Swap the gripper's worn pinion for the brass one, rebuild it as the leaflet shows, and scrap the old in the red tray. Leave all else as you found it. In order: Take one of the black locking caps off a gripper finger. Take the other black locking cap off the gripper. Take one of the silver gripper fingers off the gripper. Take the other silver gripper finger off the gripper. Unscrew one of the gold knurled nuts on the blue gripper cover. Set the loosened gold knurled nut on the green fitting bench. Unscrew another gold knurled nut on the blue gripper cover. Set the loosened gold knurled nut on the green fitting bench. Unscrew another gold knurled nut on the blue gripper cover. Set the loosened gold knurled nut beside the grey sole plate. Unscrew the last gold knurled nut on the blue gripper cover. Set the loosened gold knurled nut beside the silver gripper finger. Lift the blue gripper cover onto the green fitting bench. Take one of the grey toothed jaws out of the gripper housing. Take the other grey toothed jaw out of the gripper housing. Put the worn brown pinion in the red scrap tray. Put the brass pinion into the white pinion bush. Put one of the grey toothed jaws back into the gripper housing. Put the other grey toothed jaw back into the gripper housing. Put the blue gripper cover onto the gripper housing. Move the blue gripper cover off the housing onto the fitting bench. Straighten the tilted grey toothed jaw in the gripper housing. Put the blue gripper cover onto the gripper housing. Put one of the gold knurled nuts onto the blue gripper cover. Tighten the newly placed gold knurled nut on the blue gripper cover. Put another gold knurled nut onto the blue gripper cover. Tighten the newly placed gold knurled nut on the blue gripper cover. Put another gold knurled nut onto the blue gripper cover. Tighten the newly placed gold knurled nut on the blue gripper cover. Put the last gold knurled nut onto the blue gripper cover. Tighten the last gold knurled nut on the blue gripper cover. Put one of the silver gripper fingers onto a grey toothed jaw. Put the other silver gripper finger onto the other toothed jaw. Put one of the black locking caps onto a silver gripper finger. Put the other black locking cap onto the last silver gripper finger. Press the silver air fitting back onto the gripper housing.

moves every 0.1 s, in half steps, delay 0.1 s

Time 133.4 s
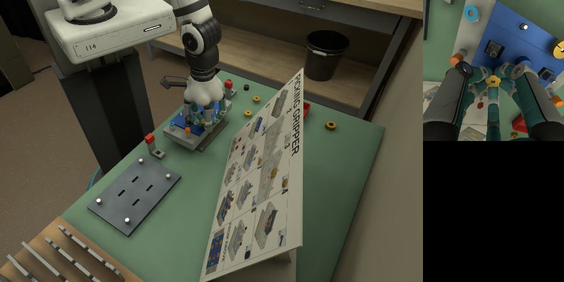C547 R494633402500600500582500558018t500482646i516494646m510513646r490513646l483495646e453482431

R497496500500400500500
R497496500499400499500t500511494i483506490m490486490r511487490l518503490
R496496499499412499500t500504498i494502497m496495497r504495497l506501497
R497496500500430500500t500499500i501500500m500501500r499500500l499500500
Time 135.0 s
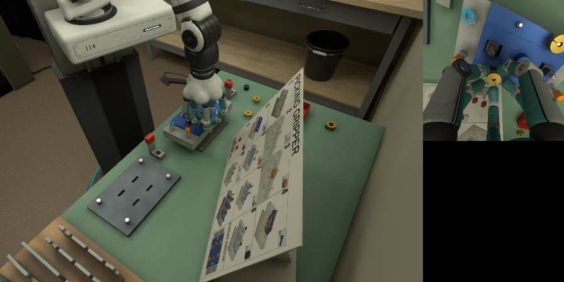C547 R494632401500600500594500534029t500478646i522493647m514518647r487518647l478493647e452481432

R497498500500602500500
R497498500500602500500
R496498502500600500500
R496498502500600500500
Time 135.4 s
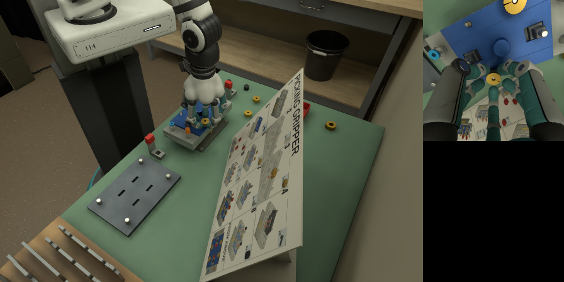C547 R494632401500600500591500458030t500477646i522493647m514519647r487519647l478493647e452481432

R497498500500602500500
R499500499500602500500
R497500500499600499500
R497498500499600499500
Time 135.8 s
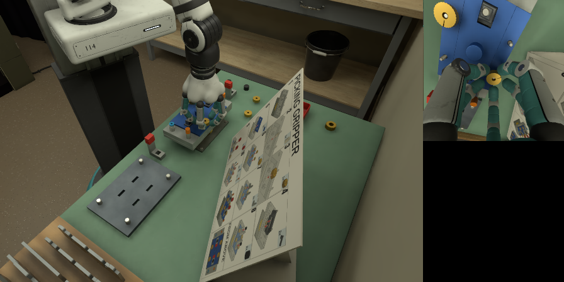C547 R494632401499600500535500406030t500477646i522493647m514519647r487519647l478493647e452482432

R499496501500602500500
R499498501500602500500
R497500500500600500500
R496500502500600500500
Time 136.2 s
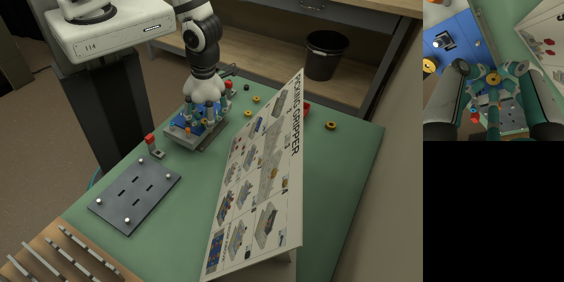C547 R494632402499600500468500405030t500477646i522493647m514519647r487519647l478493647e452482432

R497500500499600499500
R497502500499602499500
R497504500500600500500t500501500i498500500m499499500r501498500l502501500
R497502500500588500500t500504500i495501500m497496500r503495500l505502500
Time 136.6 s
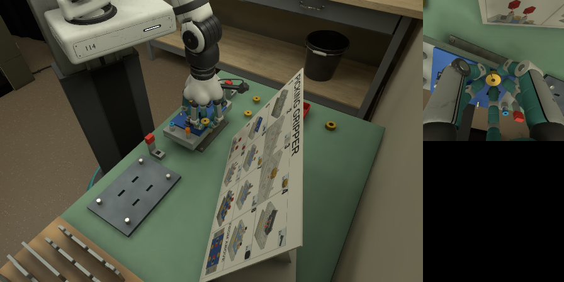C547 R494632401500600500411500455030t500477646i522493647m514519647r487519647l478493647e452482431

R497500500500570500500
R496500502500540500500t500504501i495502500m497496500r503495500l505501500
Rt500504501i495502500m497496500l501500500
Rt500499500i499501500m497496500r500499500
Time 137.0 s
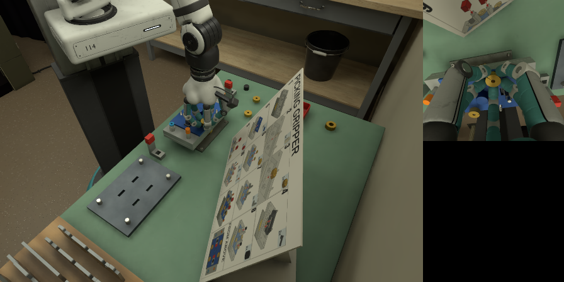C547 R494633402500600500401499515022t500480647i518494647m511515647r489515647l481494647e453482431

Rt500504497i494502496m496495497r504494496l506502497
R499500501499494499500t500510494i485505491m492489492r509487491l515505492
R499498501499470499500t500515492i479507487m488484487r513482487l521507487
R499498501500442500500t500512494i483505490m491487490r510486490l517505490
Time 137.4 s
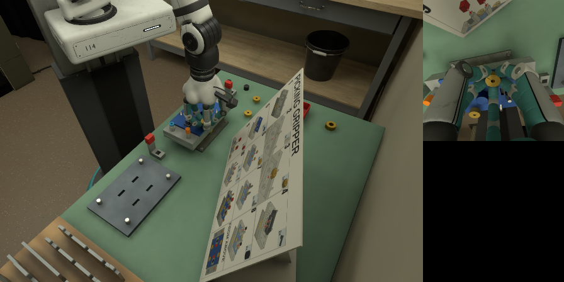C547 R494633402500600500401500514019t500481646i517494647m510514647r490514647l482494647e453482431

R499498501501418499500t500512494i482505490m490486490r510485490l517506490
R497496500501404499500t500513493i480505488m489485489r511483489l518507489
R497496500500400500500t500515492i478505487m488482487r512481487l520507488
R499496501500400500500t500516491i477506486m487482486r513481486l521508487
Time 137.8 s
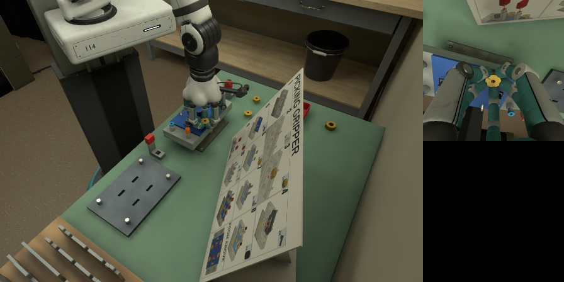C547 R494633401500600500410500457018t500482646i517495647m510514646r491514647l483494646e453482431

R499496501500400500500
R499496501500398500500i477505486
R499496501501398499500r512480486
R496496502501400499500
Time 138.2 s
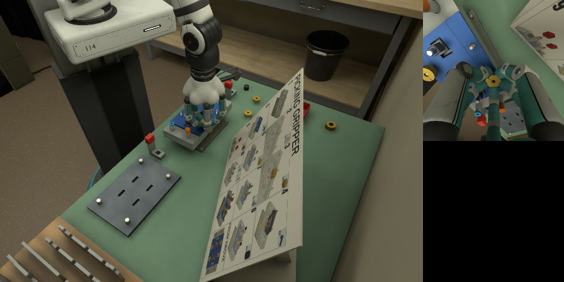C547 R494633401499600500456500410018t500482646i517495647m510514646r491514647l483495646e453482431

R496496502500400500500
R496496502500398500500
R496496502500398500500
R496496502500400500500
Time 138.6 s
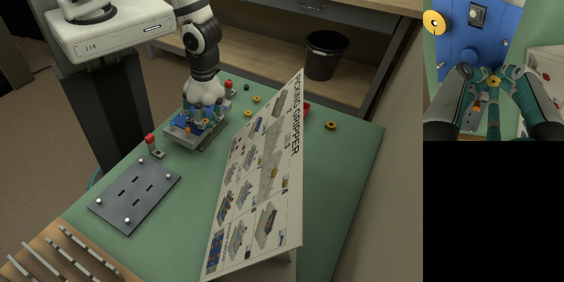C547 R494633401500600500542500409018t500482646i517495647m510514646r491514647l483495646e453482431

R496496502500400500500
R496496502500398500500
R496496502500398500500
R496496502500400500500i477504486m488481486l521508487
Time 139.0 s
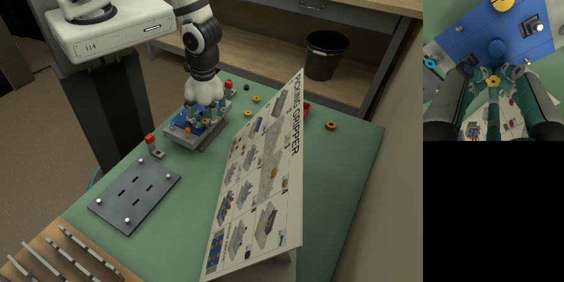C547 R494633401500600500594500465018t500482646i517495647m510514646r491514647l483495646e453482431

R496496502500400500500
R496496502500398500500
R496496499500398500500
R496496499500400500500
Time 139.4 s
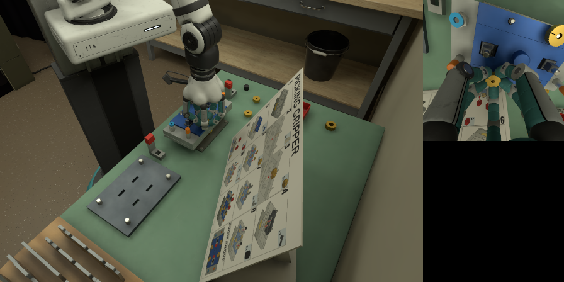C547 R494633402500600500591500541018t500482646i517495647m510513646r491514647l483495646e453482431

R497496500500400500500
R497496500500398500500
R497496500500400500500
R497494500500412500500
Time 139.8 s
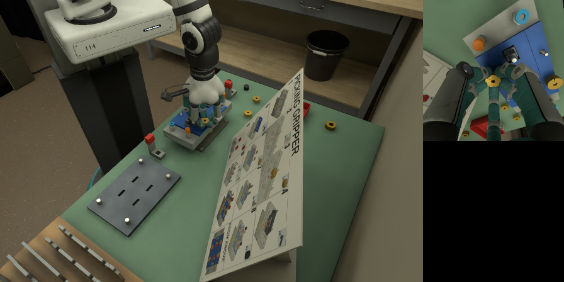C547 R494633402500600500536500593018t500482646i517494647m510513646r491514647l483495646e452482431

R497494500500430500500
R497496500500460500500m486482486r511479485
hold
hold
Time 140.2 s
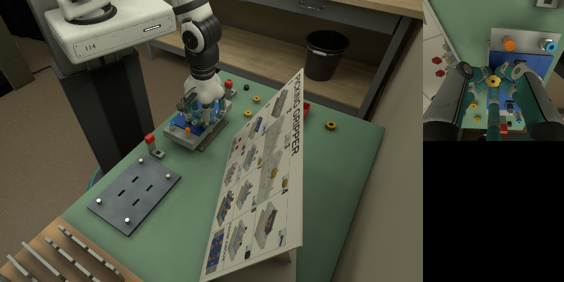C547 R494632402500600500485500599018t500482646i517494647m510513646r491514647l483495646e452482431

R497490500
R496480499499502499500
R494474492499514499500
R492474482500532500500
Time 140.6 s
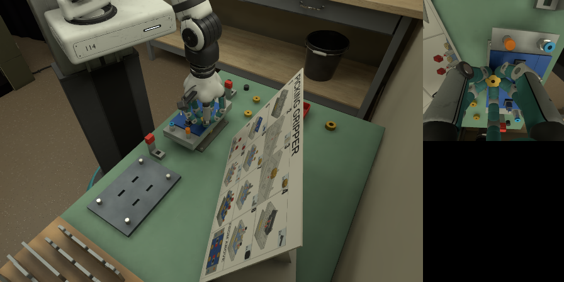C547 R494631401500600500485500599018t500482646i517494647m510513646r491514647l483495646e451481432

R490476466500560500500
R489478451500584500500
R484484444500594500500
R484490444500598500500
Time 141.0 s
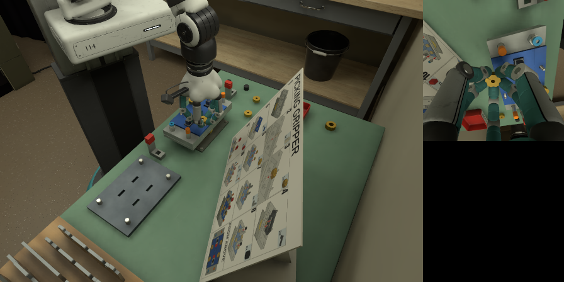C547 R492625394500600500528500596018t500482646i517494647m510513646r491514646l483495646e447479431

R484494444500598500500
R487498452500582500500
R497500494500512500500
R505498530499452501500
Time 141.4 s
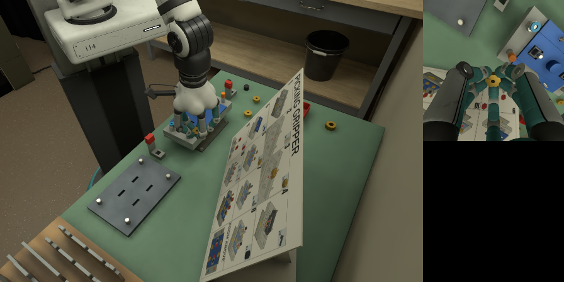C547 R490624382500600500584500555018t500482646i517494647m510513646r491514646l483495646e446481426

R499498510497490500500i477504486m487483486r510479486
R489502465499560499500
R483508443501592499500
R484512441501598499500
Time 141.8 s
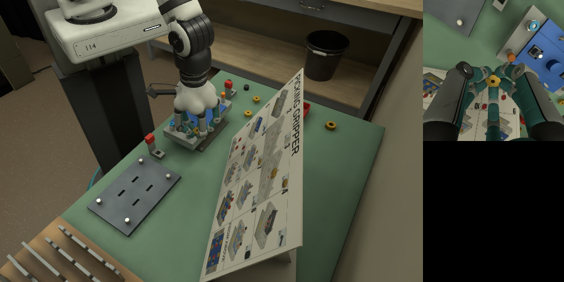C547 R490625382500600499586500551018t500482646i516494646m509513646r490513647l483495647e446481426

R485516442500598500500
R484524444499598501500
R484536444500598500500
R485546442499598499500m489483487r512480486l522508486
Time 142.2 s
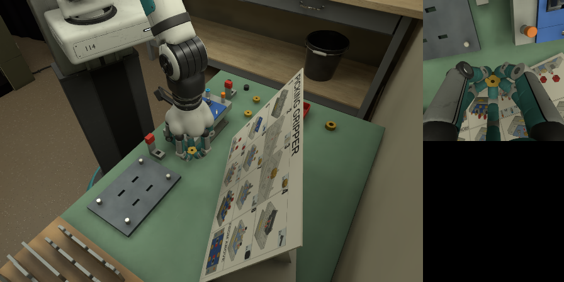C547 R487628370500600500599500487017t500482646i516494646m509513646r490513647l483495647e447486417

R485552442499600499500
R486548451500588500500
R492514485500530500500
R502478518497472500500
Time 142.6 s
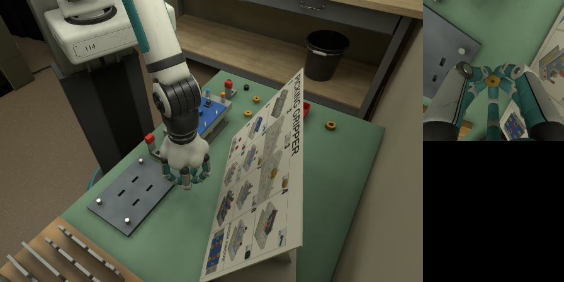C547 R484640356500600501558501418017t500482646i516494646m509513646r490513646l483495647e450496406

R502474524497464500500
R500492508499488499500
R495522482501530499500
R489544462501560499500
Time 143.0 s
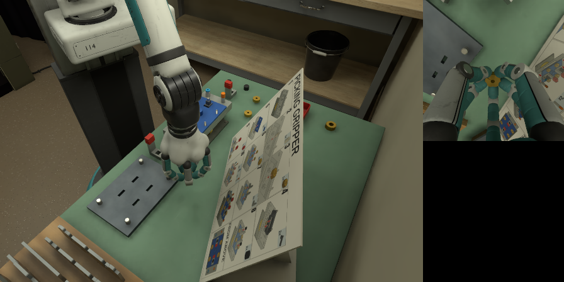C547 R485637359500600499569500428017t500482646i516494646m509513646r490513646l483495647e449493409

R488550466500556500500
R491544480500536500500
R496530493500516500500
R499518499t500512493i482503490m491487491r508485490l517506490
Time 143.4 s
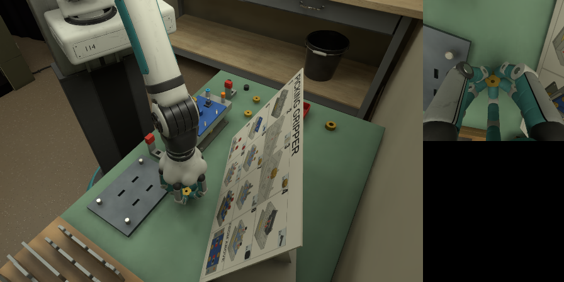C547 R483646352500600500540500408017t500482646i516494646m509513646r490513646l483495647e451501401

R499508501t500504498i494501497m497495497r503495497l506502497
R499500501499500499500t500499500i501500500m500501500r500501500l499500500
Rm500501500
Rm500501500r499500500
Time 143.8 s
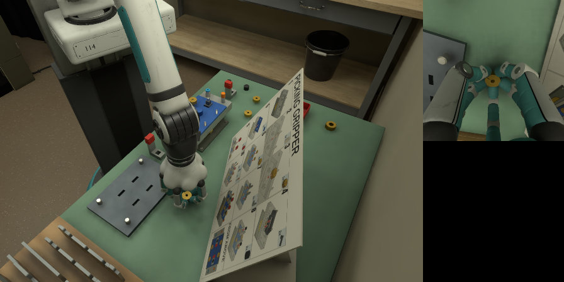C547 R483650352500600500536500407019t500481647i517493647m510513646r490514647l482494647e452503400

Rt500499500i500500499r499500500l499500500
Rt500497499i502499499m502502499r498502499l497499499
Rt500495499i505498499m504505499r496505499l495498499
Rt500496500i505498500m504505500
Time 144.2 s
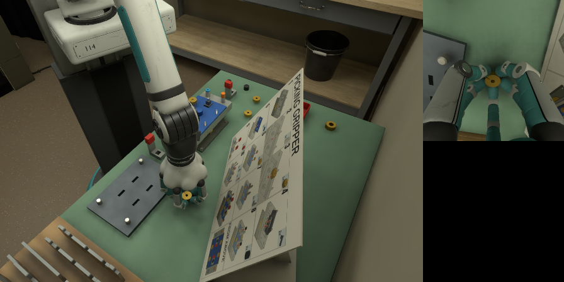C547 R483650352500600500536500407022t500479647i519493647m511515646r489515647l480494647e452503400

Rt500498501i504499501l498499501
Rr499502501l499500501
hold
Ri500501500
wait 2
R497486500
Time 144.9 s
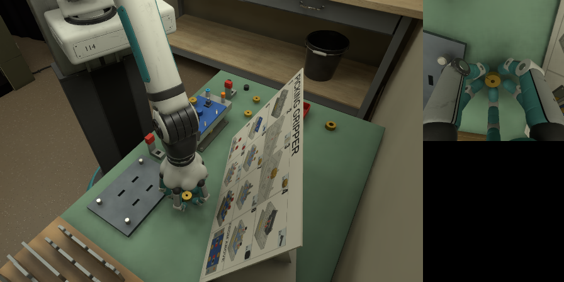C547 R483650352500600500536500407033t500475647i524492647m514520646r485520647l476492647e452503400

R497470506500502500500t500501500i499500500m500500501r501499500l501500500
R498454526500514500500
R499442548500528500500
R499430571500540500500
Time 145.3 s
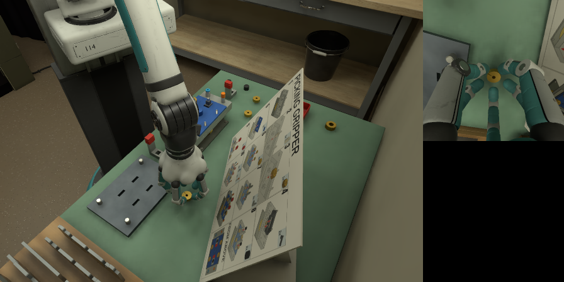C547 R483645354500600500532500405033t500476647i523493647m515520647r486520647l477492647e450498403

R500426582500546500500
R501436572503540500500
R499460545503526500500
R497510486501494501500
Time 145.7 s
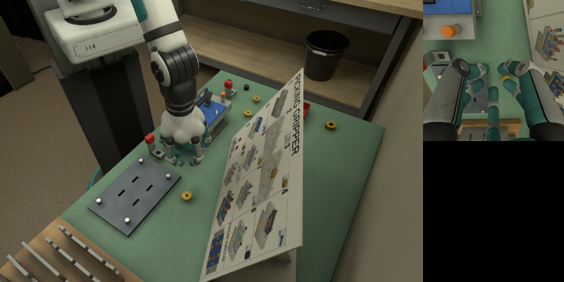C547 R484630370500600499501499400032t500476647i523493647m514520647r486519647l477492647e446485418

R497556434500464500500
R496574417501454499500
R496562431500460500500
R497504494500496500500
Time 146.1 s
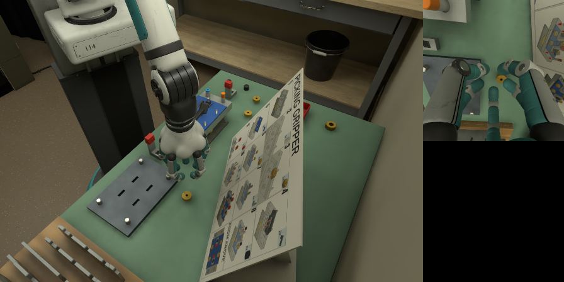C547 R483636363500600500515500401032t500476647i523492647m514520647r486519647l477492647e449493409

R499446562499534499500
R499420595497550500500
R500424599500554500500
R500432599503558500500
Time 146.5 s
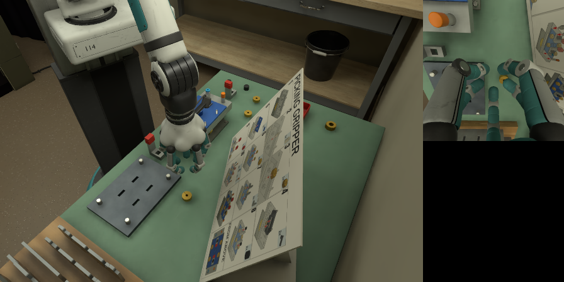C547 R483632369500600499504499400032t500476647i523492647m514520647r486519647l477492647e447486416

R500442602503560500500
R501468610501564501500
R501496619501568501500
R501512619501568499500
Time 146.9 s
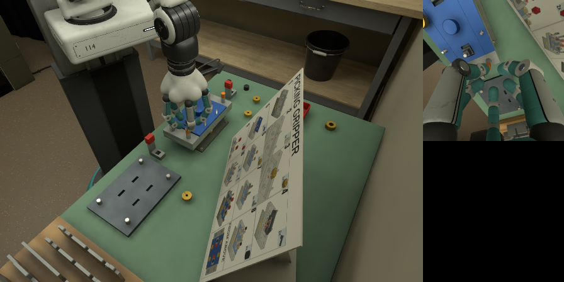C547 R484620392500600500459500409032t500476647i523492647m514520647r486519647l477492647e440476434

R499520615501564499500
R497520602503558500500
R498518584503548500500
R499512559501534499500
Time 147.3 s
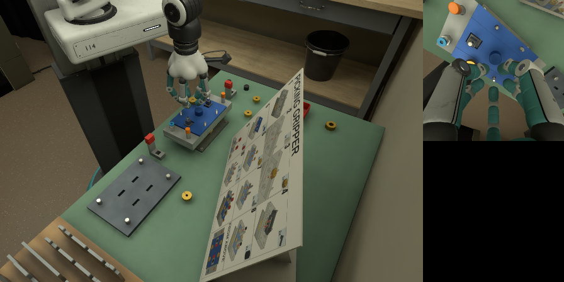C547 R484624414500600499424499435032t500476647i523492647m514520647r486519647l477492647e440473443

R498506537501522499500
R498502517
hold
hold
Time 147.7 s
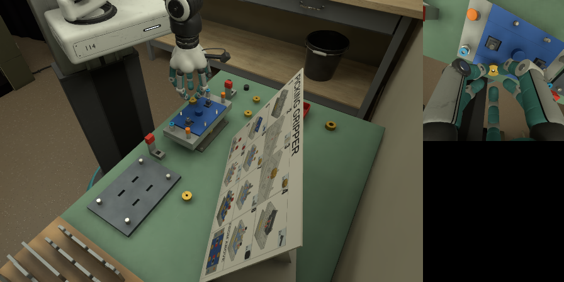C547 R484626426500600500411500454032t500476647i523492647m514520647r486519647l477492647e441473446

hold
R497498500500500500500
R497500500
R500510500
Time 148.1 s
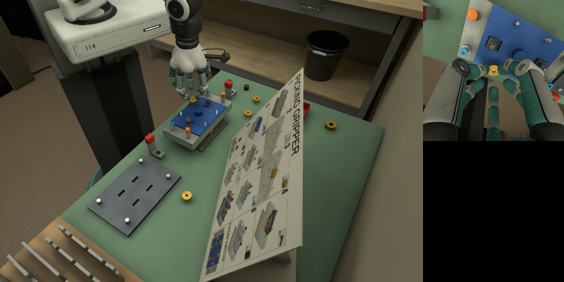C547 R484626426500600500411500455032t500476647i523492647m514520647r486519647l477492647e441473446

R500520500
R499524499
R499526499
R497522500
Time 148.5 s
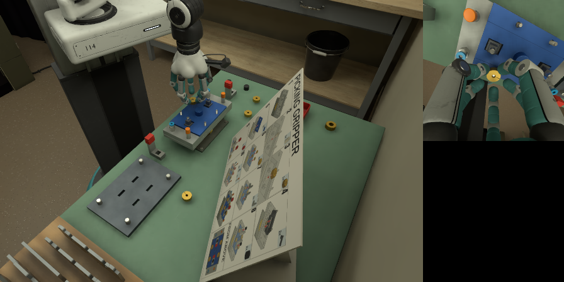C547 R484631426500600500411500454032t500476647i523492647m514520647r486519647l477492647e445475444

R497514500t500502500i498501500m498498500r501498500l502501500
R497506500t500506500i495502500m497495500r503495500l505502500
Ri495502500m496495500l506502500
Rt500506500i494502500m496495500r504495500l506502500
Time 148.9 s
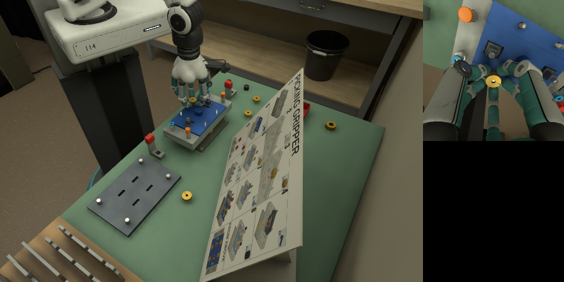C547 R484634426500600500411500454026t500479647i521493647m513517647r487517647l479493647e449477442

Rt500502499i494502499m496495499r504495499l506502499
Rt500501499i494502499m499499499r501499499l501500499
Rt500506497i494502496m495494496r505494496l507502496
Rt500512494i486504491m491487491r510487491l515505491
Rt500518491i479507486m486481486r514480486l523508486
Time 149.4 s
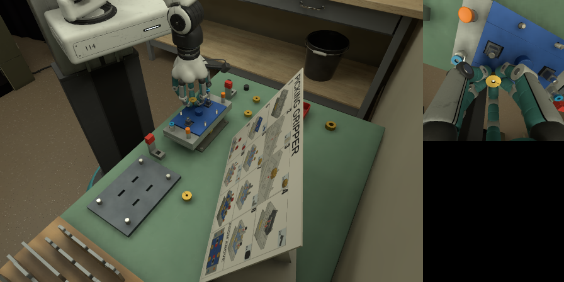C547 R484634426500600500411500454022t500481647i517495648m511515647r489515647l482494647e449477442

Rt500517490i478507486m486480485r515480485l523508485
Rl523507486
hold
Rm485482486
Rt500516491
hold
R497498500500496500500
R497498500500472500500
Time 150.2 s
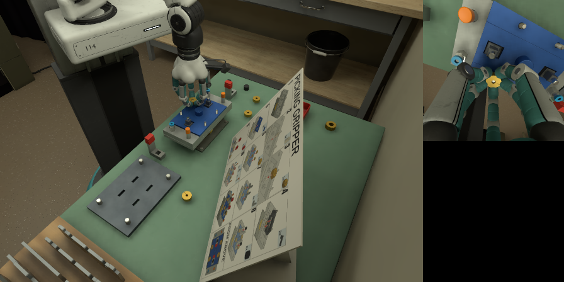C547 R484634426500600500411500454019t500483646i516495646m511514647r489514647l484495647e449477442

R497496500500442500500
R497496500500418500500
R497496500500404500500i478504487m487480486r517482485l521509486
R497496500501400499500
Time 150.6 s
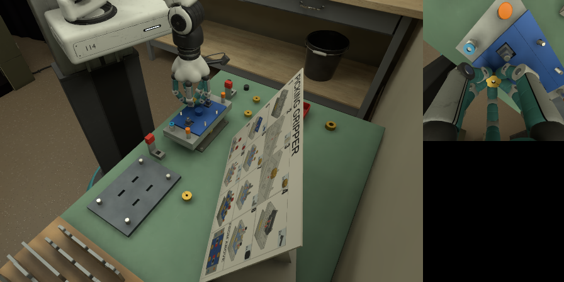C547 R484634426499600500436500423018t500483646i517497646m509515647r488513647l484493647e449477442

R497496500501400499500
R497496500499400499500i477503486r517483485l521509486
R497496500499398499500
R499496499500398500500
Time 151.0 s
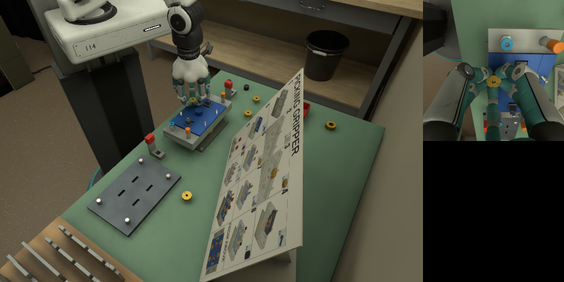C547 R484634426500600500517500402018t500483646i517495646m510514647r489514647l484494647e449477442

R499496499500400500500
R499496499500400500500
R497496500500398500500
R497496500500398500500i479507486m483483485r514481485l522506486
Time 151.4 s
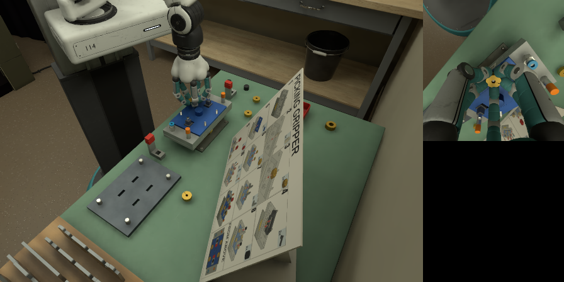C547 R484634426500600500582500442018t500483647i516493646m512513647r491515647l483496647e449477442

R497496500500400500500
R499496501500400500500i479508486l523504486
R499496501500398500500
R497496500500398500500
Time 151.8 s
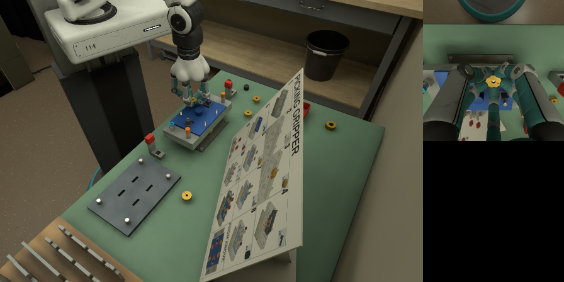C547 R484634426500600500599500516018t500483647i516494646m511513647r490514647l483496647e449477442

R497496500500398500500
R497496500500398500500
R497496500500400500500i479507486m483483486r514481485
R497496500500400500500
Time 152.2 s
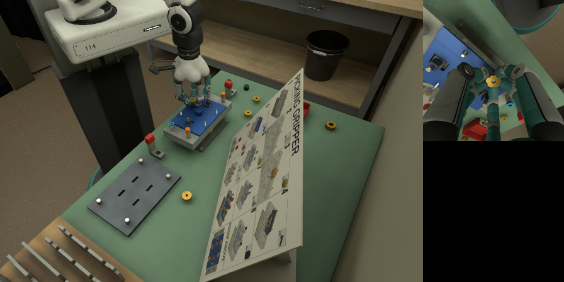C547 R484634426500600500558500581018t500483647i516495646m511514647r490514647l484495647e449477442

R497494500500398500500
R497494500500398500500
R499496501501400499500i478503486m487481486r518483485l521510486
R499494501501402499500t500512493i483502490m490485490r513487490l516508490
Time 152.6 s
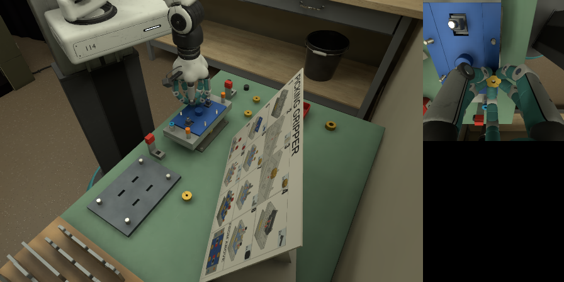C547 R484634426500600500484500599018t500483647i517497646m508515647r487512647l485492646e449477443

R497494500500412500500t500504498i494501497m496495497r505496497l506503497
R497494500500428500500t500499500i500501500m500501500r499500500l500499500
R497494500500460500500i501500500l500499500
R497494500499492499500t500499500r500500499l499500500
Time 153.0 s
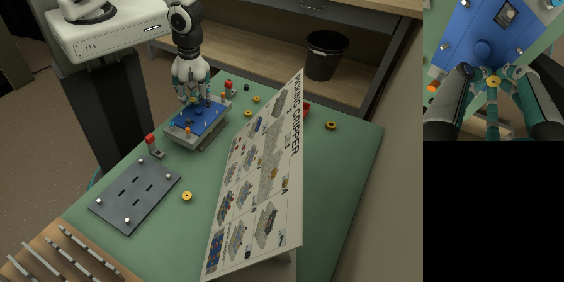C547 R484633426500600500431500573022t500481647i518497647m509517647r486513647l483492647e449477443

R499492501499528499500i500499499m500500499r500501499
R497492500500558500500t500497499i502499499m502502499r499502499l497500499
R497494500500582500500t500495499i504497499m503504499r498505500l495499499
R497496500500596500500i504497500m504503499r499504500l496500499
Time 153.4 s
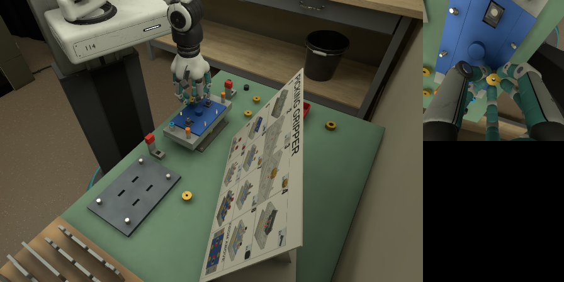C547 R484632426500600500455500589025t500479647i520496646m510518647r486515646l482492647e448476443

R497498500500600500500t500498500i502497500m503501500r500503500
R497498500500600500500r501502500
R497498500500600500500i500499500
R497498500500602500500
